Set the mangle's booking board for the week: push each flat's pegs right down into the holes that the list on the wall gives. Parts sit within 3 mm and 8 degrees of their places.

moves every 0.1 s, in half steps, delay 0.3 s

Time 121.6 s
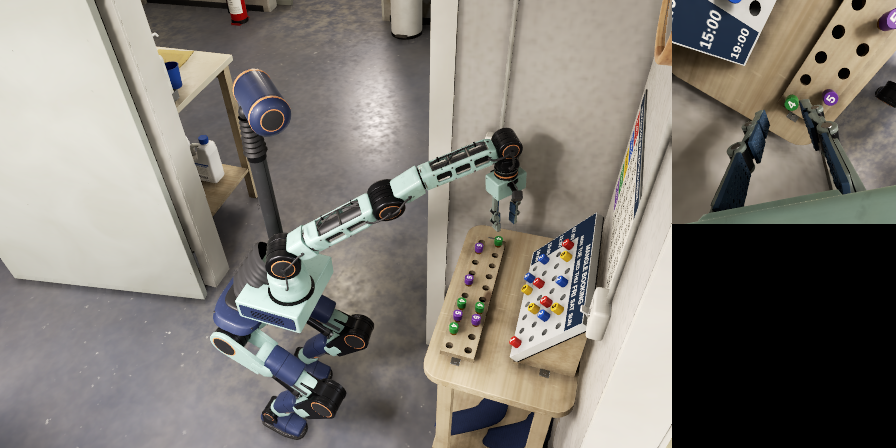C543 R593806561508600502410508457045e507768553

R490516500
hold
hold
hold
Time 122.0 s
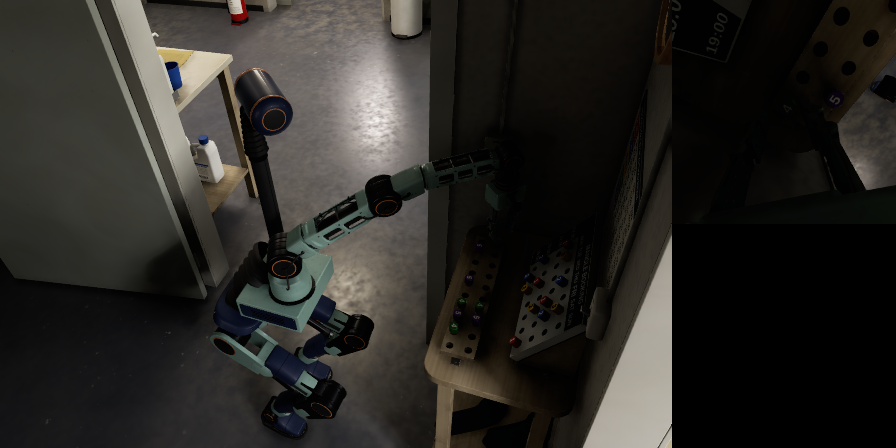C543 R592816563501600501408501461045e505763552

R492494478506504500460
R484488458516508500460
R478478448526512498460
R480474456532516498466
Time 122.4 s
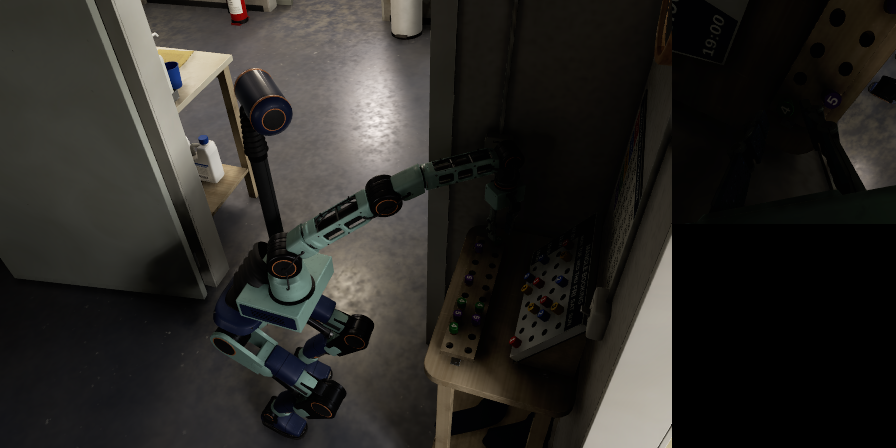C543 R591817563500600501408500461045e505763553

R482466470534516498500
R486460482534516498500
R488454494534516500500
R490454502534516500500
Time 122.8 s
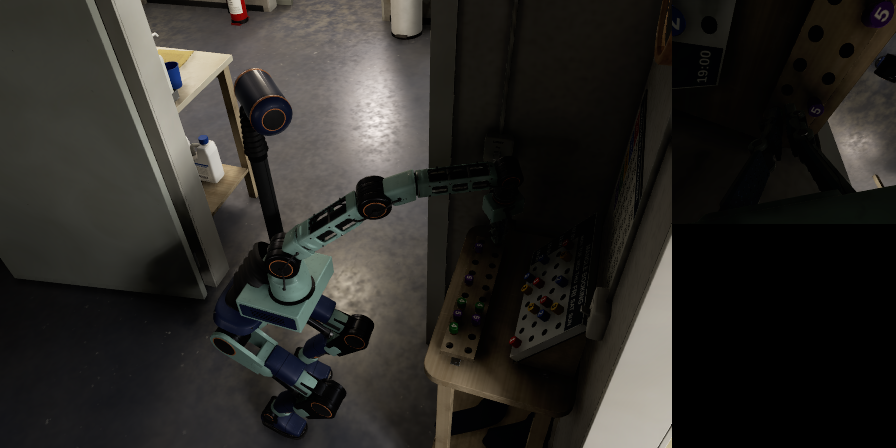C543 R587812553502598521404508472000e498754541

R494456508534516498500
R494458510534516498500
R494458512536516498500
R492458512536516500500
